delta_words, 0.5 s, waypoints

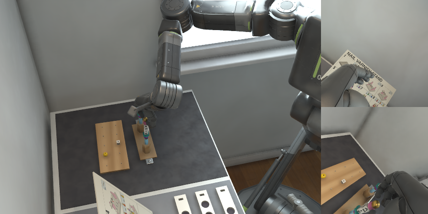R -51 932 863, 1 100 0, -54 1 84, 12, tips 17 28 107, 17 66 108, 6 43 74, -10 40 66, -21 40 59. L 225 702 392, -64 18 75, 76 -1 65, 96, tips 15 12 123, 21 -106 124, 4 -106 125, -13 -107 122, -28 -104 102. Base. Camera 1088, 0 71 71, 100 0 0

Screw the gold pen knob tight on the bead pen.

R away 2 ccw 20 close 1t500500500i500500500m500500500r500500500l500500499 L right 0 tipaway 0 B500500500
